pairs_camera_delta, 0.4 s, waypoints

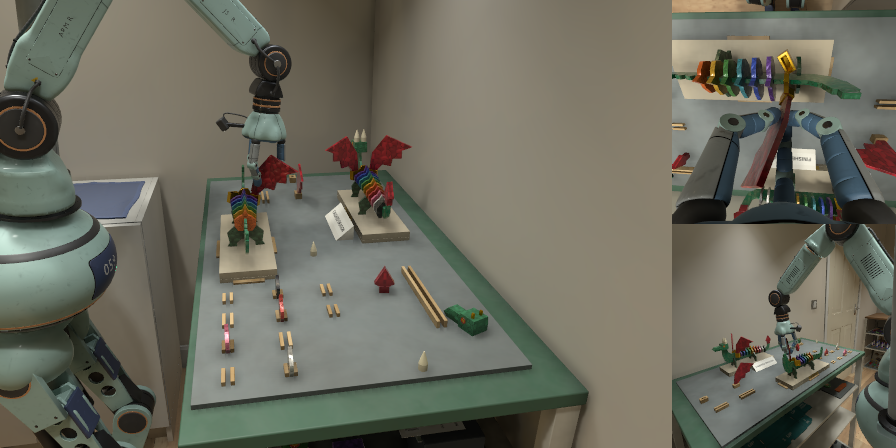R -168 -100 1188, -12 94 31, 32 -26 91, 2, tips 0 -12 146, 5 5 145, -7 5 144. Base. Camera 514, 1 -92 -39

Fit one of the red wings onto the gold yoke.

position x=-2 y=+9 z=+4 rotation rx=-0.3 ry=-0.2 rz=+0.3 grip=-2 thumb thumb_x=+0 thumb_y=+12 thumb_z=-6 index index_x=-12 index_y=-8 index_z=-9 middle middle_x=+10 middle_y=-6 middle_z=-7
